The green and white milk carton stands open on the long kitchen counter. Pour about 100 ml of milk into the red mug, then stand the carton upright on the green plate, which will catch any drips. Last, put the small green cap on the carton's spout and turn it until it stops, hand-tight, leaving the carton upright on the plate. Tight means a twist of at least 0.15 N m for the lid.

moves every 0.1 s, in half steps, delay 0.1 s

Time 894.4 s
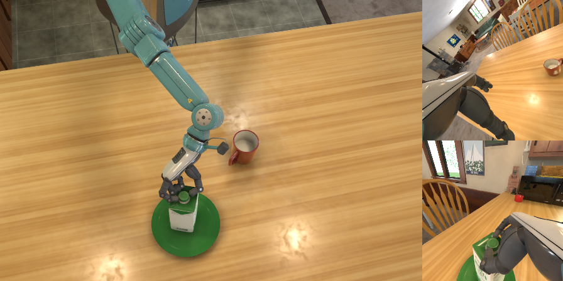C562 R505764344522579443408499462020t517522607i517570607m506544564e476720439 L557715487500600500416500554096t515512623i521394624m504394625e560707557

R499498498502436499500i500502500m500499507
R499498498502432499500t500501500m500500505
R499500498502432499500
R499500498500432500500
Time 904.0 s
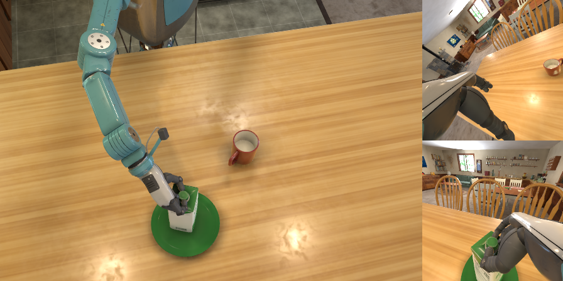C562 R505765346560579510518499402013t517526607i518566608m506543574e446730432 L557715487500600500416500554096t515512623i521394624m504394625e560707557

Rt500510496i501489495m500500497
Rt501517492i503481490
Rt502519491i504481489m500500497
Rt502521491i504479489m500500497
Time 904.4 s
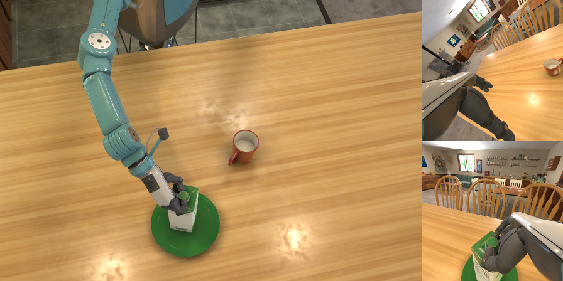C562 R505765346560579510518499402012t517527606i517565607m506543572e446730432 L557715487500600500416500554096t515512623i521394624m504394625e560707557

Rt502521490m500500497
R500504500m500500497
R500510500m500500497
R500516500
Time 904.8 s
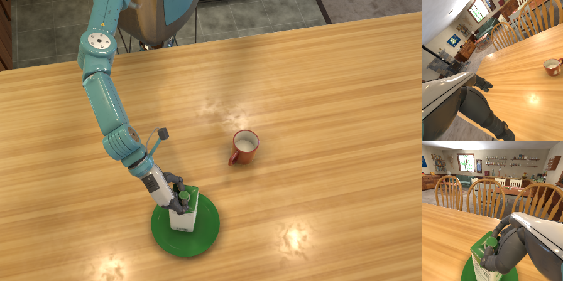C562 R505765346560579510518499402012t518527607i519565608m506543568e446730432 L557715487500600500416500554096t515512623i521394624m504394625e560707557

R500522500m500500497
R500524500
R500524500
Rm500501498
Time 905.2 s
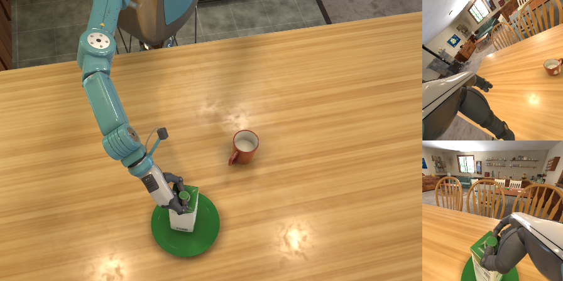C562 R505765346561579510518498402012t519528606i520565608m506543565e446731432 L557715488500600500416500554096t515512623i521394624m504394625e560707557

hold
hold
R502524499503506503500
R500524500503512503500
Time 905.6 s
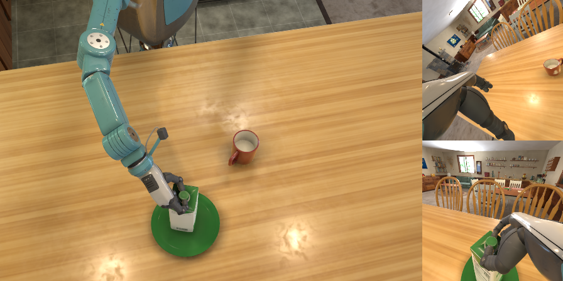C562 R505766346561579509517498402012t519528606i520565608m506544563e446731432 L557715488500600500416500554096t515512623i521394624m504394625e560707557

R500524500503518503500
R500524500503524503500
R501524502503530503500
R501524502501532502500
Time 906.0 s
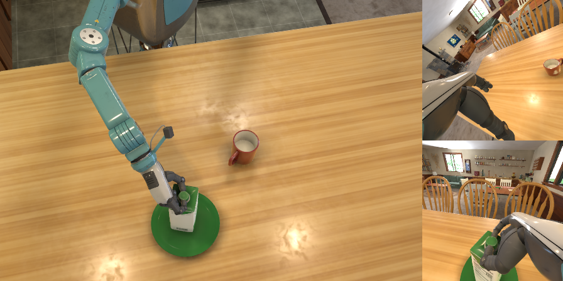C562 R505766345561579500502499400012t519528606i520565608m506544563e441728433 L557715488500600500416500554096t515512623i521394624m504394625e560707557

R501524502501534502500
R501524502504536502500
R501524502504536502500
R498524501501536502500
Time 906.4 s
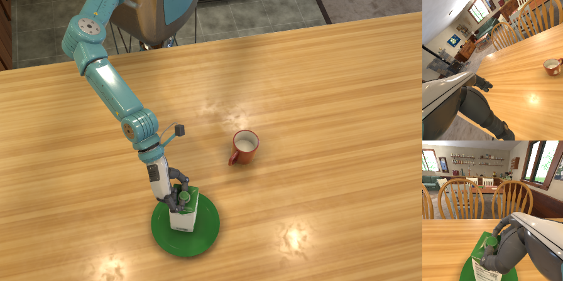C562 R505766345560579487481499402012t519528606i520565608m506544563e440721435 L557715488500600500416500554096t515512623i521394624m504394625e560707557

R498524501501536502500
R500524500503536503500
R500524500503536503500
R500524500501538502500
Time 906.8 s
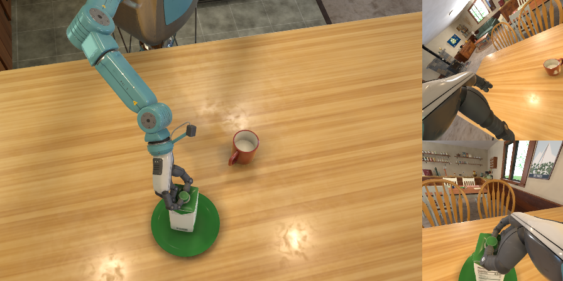C562 R505766345555579471455499411012t519528606i520565608m506544563e445714437 L557715488500600500416500554096t515512623i521394624m504394625e560707557

R499524498503538500500
R499524498503536500500
R500524500501536502500
R499524498503536503500
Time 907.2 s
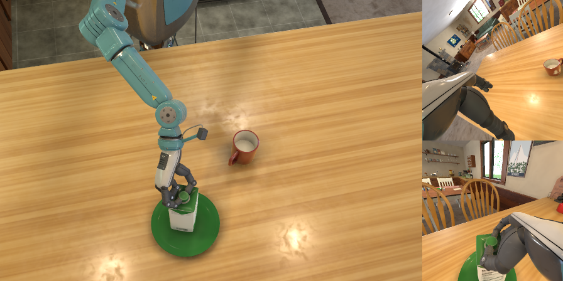C562 R505766345546578458433499425012t519528606i520565608m506544563e454711438 L557715488500600500416500554096t515512623i521394624m504394625e560707557

R499524498504536502500
R499524498503538500500
R499524498501538502500
R499524498501536502500
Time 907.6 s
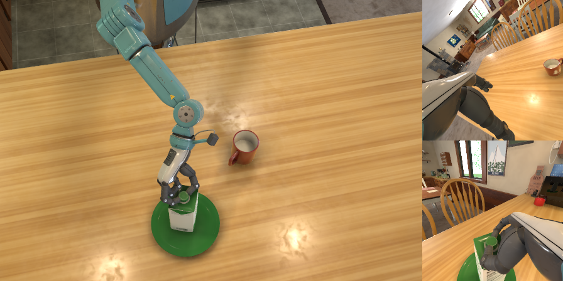C562 R505766345534578448417499445012t519528606i520565608m506544563e464712438 L557715488500600500416500554096t515512623i521394624m504394625e560707557

R500522497503536500500
R499522498503536500500
R499524498503532500500
R499524498503524500500
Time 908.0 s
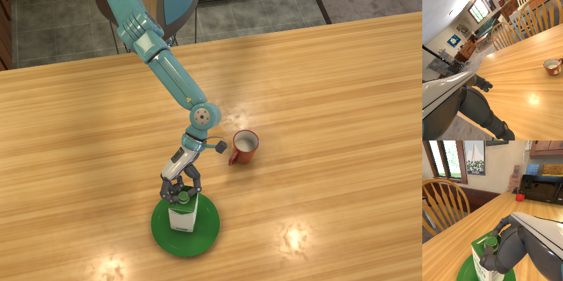C562 R505766345522578442407499465012t519528606i520565608m506544563e475718439 L557715488500600500416500554096t515512623i521394624m504394625e560707557

R497524497503514500500
hold
hold
hold
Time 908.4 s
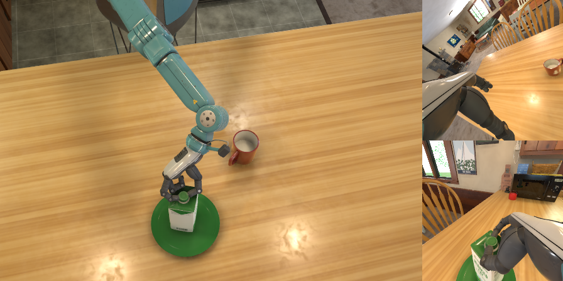C562 R505766345515578440403500475012t519528606i520565608m506544563e481724440 L557715488500600500416500554096t515512623i521394624m504394625e560707557

R497512497t500511496i500489495
R499504498t499500500i500499500
R499502498t500499500i500501500
R499500498t500498500i500502500
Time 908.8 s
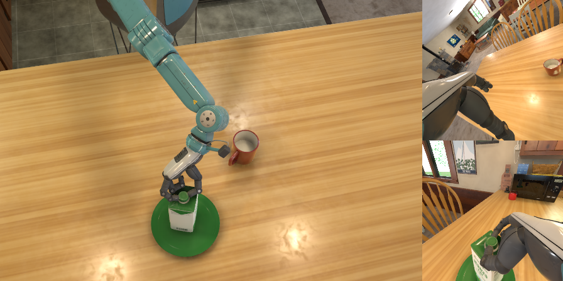C562 R505766345515579441403500475012t519527606i520565608m506544563e482724440 L557715487500600500416500554096t515512623i521394624m504394625e560707557

R499498498498496501500t500497500i500502500
R499496498498486501500t500496501i500503500
R497496497500466500500t499493501i499507500m500499504
R496494498502450499500t498495500i498506499m500499507
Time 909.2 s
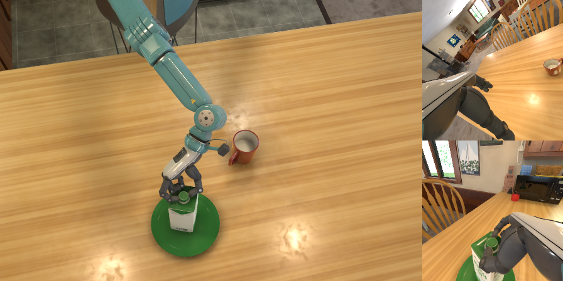C562 R504765344517579441404499471017t519524607i520568609m506544563e479721440 L557715487500600500416500554096t515512623i521394624m504394625e560707557

R496496498502440499500t498498499m500499507
R499500498500436500500i498501499m500500506
R500502500500434500500m500500504
R500502500502434499500t500501500m500501503
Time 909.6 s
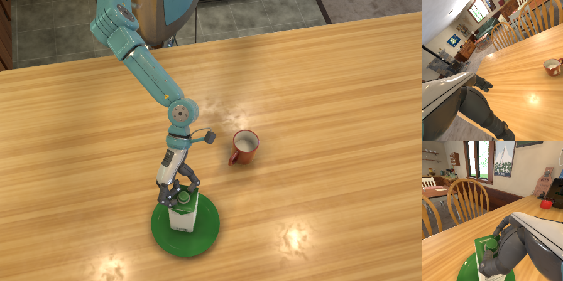C562 R505765345541579455428499431023t517520606i517573608m506543572e460711438 L557715487500600500416500554096t515512623i521394624m504394625e560707557

R499504498502434499500
R497506497502438499500
R499502496500460500500m500500501
R497500497499484498500
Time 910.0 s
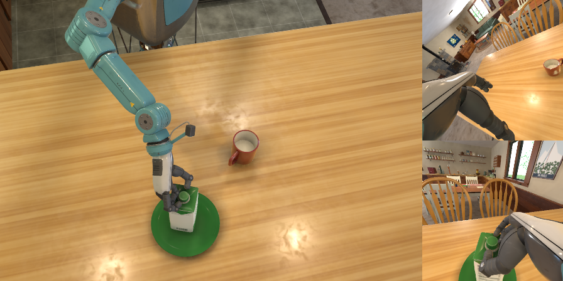C562 R505766345557579478465500406023t517521606i517573607m506544574e444715436 L557715487500600500416500554096t515512623i521394624m504394625e560707557

R500498500
R500500500500500500500
hold
hold
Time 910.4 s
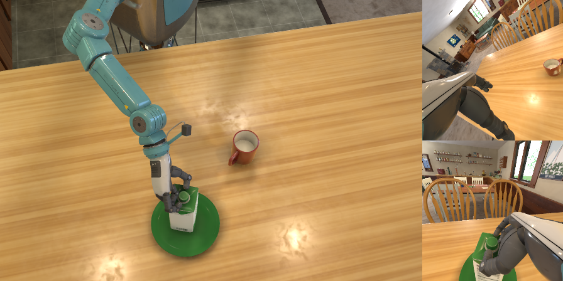C562 R505765345558579480468499405023t517521606i517573607m506544574e441717436 L557715487500600500416500554096t515512623i521394624m504394625e560707557

R499500498t500505500i500495500
hold
R499502498502502499500i500495500
Ri501495500
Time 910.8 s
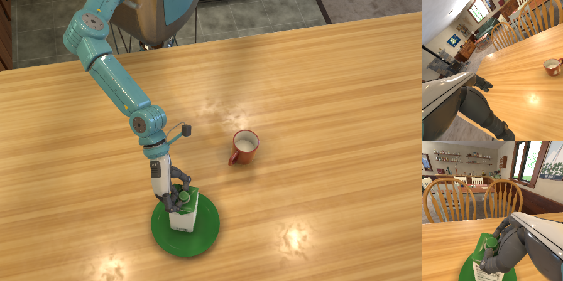C562 R505765345558579480468499405017t517525606i517569607m506544574e442717436 L557715487500600500416500554096t515512623i521394624m504394625e560707557

Ri500495500
Rt500496500i501495500
Rt500498500i500499500
Rt501507498i501494497m500500498
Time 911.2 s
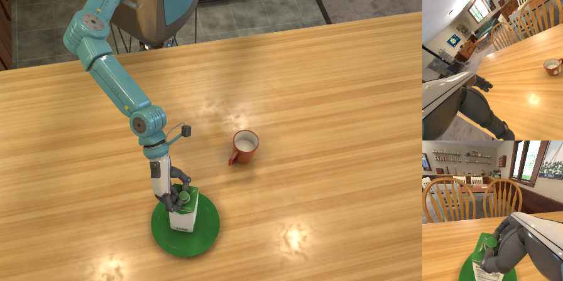C562 R505765345558579480467500406014t517525606i517565608m506544574e442717436 L557715487500600500416500554096t515512623i521394624m504394625e560707557

Rt501515495i502488494m500500497
Rt501514495i502488494m500500497
Ri502487494m500500497
Rt502514495m500500497
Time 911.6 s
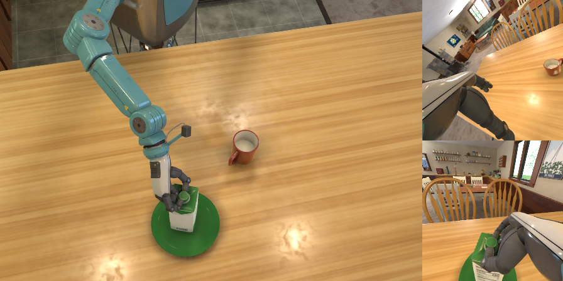C562 R505765345558579480467500406012t517527606i518564607m506544571e442717436 L557715487500600500416500554096t515512623i521394624m504394625e560707557

Ri503486493m500500497
R502504499t502514493i503485492m500500497
R502510499t501515493m500500497
R500518500t501516492i503484491m500500497
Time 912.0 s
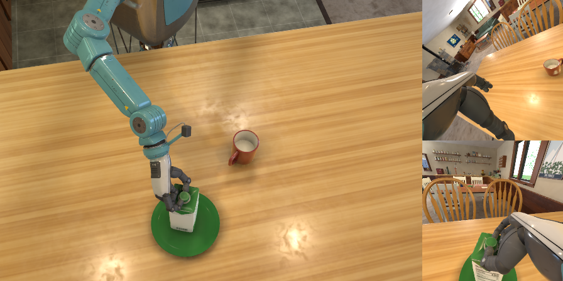C562 R505765345558579480467500406012t518527607i518564608m506544568e442717436 L557715487500600500416500554096t515512623i521394624m504394625e560707557

R499524498t501518491i504482490m500500497
R499528498t501520490i504480489m500500497
Ri504480489m500501498
Rt501521490m500501498
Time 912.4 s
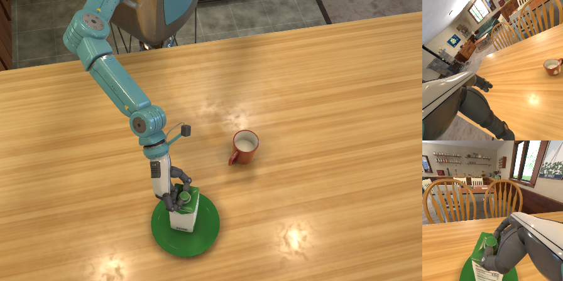C562 R505766345559578479467499405012t519527607i517564607m506544564e442717436 L557715488500600500416500554096t515512623i521394624m504394625e560707557

hold
hold
R499530498503504503500
R499532498503508503500
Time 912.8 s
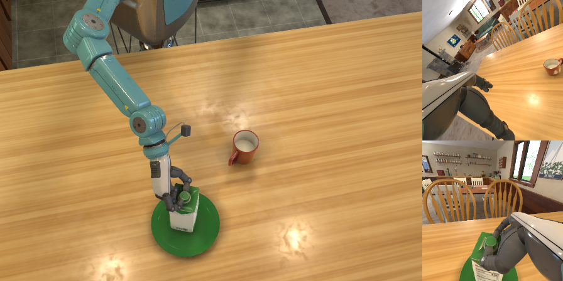C562 R505766345559578479467499406012t519527607i518564607m506545562e442717436 L557715488500600500416500554096t515512623i521394624m504394625e560707557

R500534497503516503500
R500532497504522502500
R500530497503528503500
R500530497503530503500
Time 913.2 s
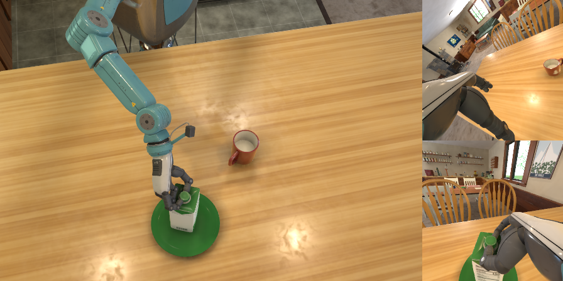C562 R505766345556578472456499410013t519527606i518564607m506545562e444715436 L557715488500600500416500554096t515512623i521394624m504394625e560707557

R499530496503530503500
R496530495504530502500
R496530495504530502500
R496530495503528503500
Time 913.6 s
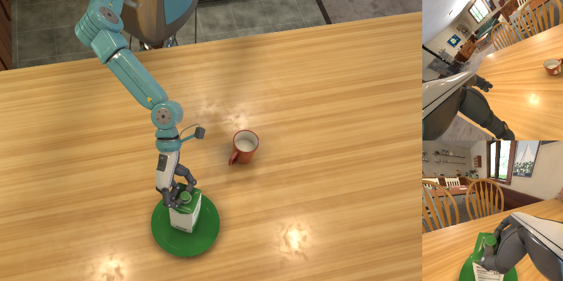C562 R506766345550578462439500420013t520527606i518564607m506545562e451713437 L557715488500600500416500554096t515512623i521394624m504394625e560707557

R496528495503520503500
R496526495503514503500
hold
hold
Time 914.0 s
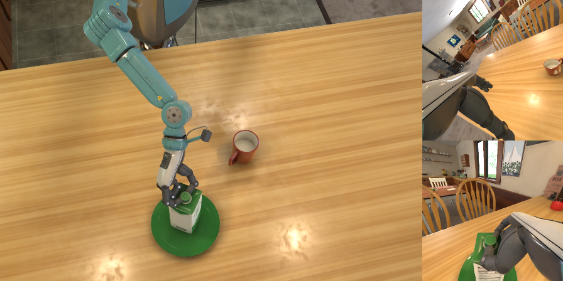C562 R506767345545578456431499428012t519527606i518565608m506545562e456712437 L557715488500600500416500554096t515512623i521394624m504394625e560707557

hold
R493520495t500516494i503484492
R493514495t500505498i501494498
R495508494t500499500i499500500
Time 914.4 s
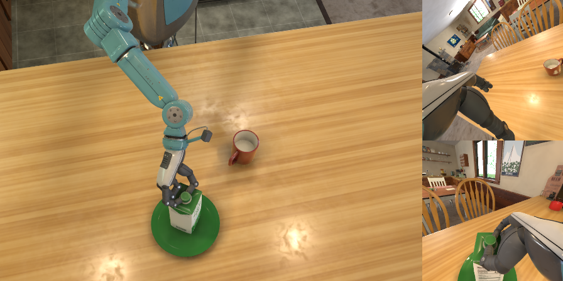C562 R505767345544579456430499429012t520528606i519565608m506545562e456712437 L557715488500600500416500554096t515512623i521394624m504394625e560707557

R496502495t499498500i499501500
Rt499497501i499502500
R499498498t499497501i500503500
R500496500t498494501i499507500m500500502
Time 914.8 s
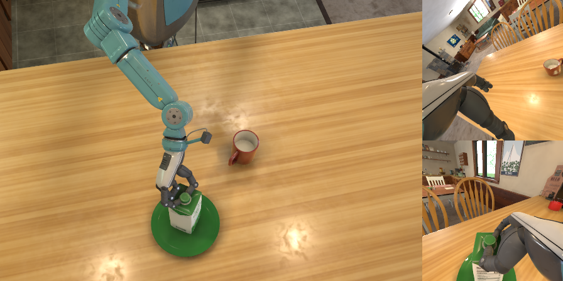C562 R505767344543579457429500429015t519525606i518566608m506545562e456712437 L557715487500600500416500554096t515512623i521394624m504394625e560707557

R500494500t497489501i498512499m500499506
Rt496483508i497515507m500498507
R500498500t497487509i498510507m500499507
Rt498495505i499507507m500500506
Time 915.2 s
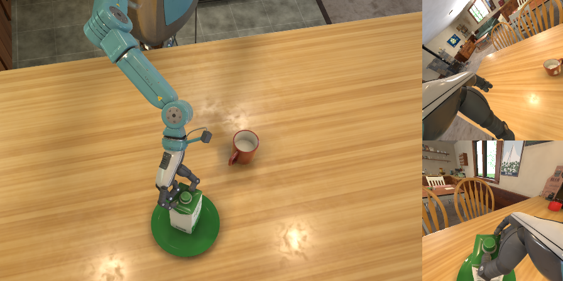C562 R505766344543579457429499429035t516512611i515580612m506543569e456712437 L557715487500600500416500554096t515512623i521394624m504394625e560707557

Rt498500502
Rt498500501
Rm500500501
hold
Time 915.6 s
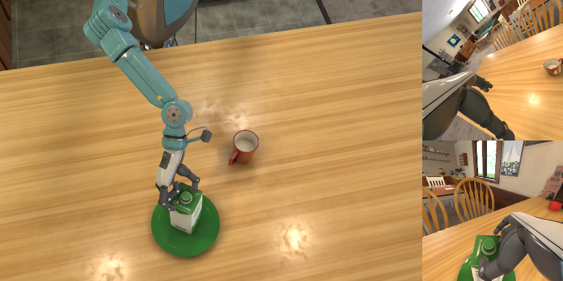C562 R505765345543579457429500429040t516510615i515585616m506544573e456712437 L557715487500600500416500554096t515512623i521394624m504394625e560707557

Rt497499501m500500501
R502498499
R502486499
R497470503
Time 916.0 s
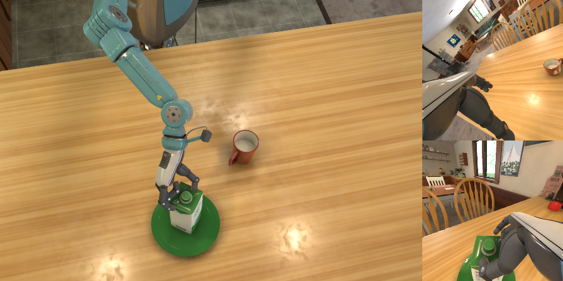C562 R505765345543579457429500429040t514509616i515585616m506543574e456711437 L557715487500600500416500554096t515512623i521394624m504394625e560707557

R491454510t500500499
R476450528t501500499
R463454546
R455456558t501500500
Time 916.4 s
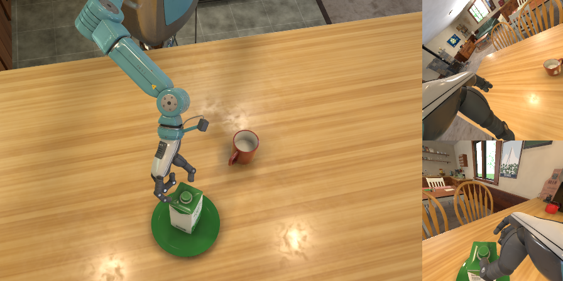C562 R503757347543579456429499429040t514509616i515585616m506543574e451707439 L557715487500600500416500554096t515512623i521394624m504394625e560707557

R449456563
R449456563
R453458560
R460464552e442486530
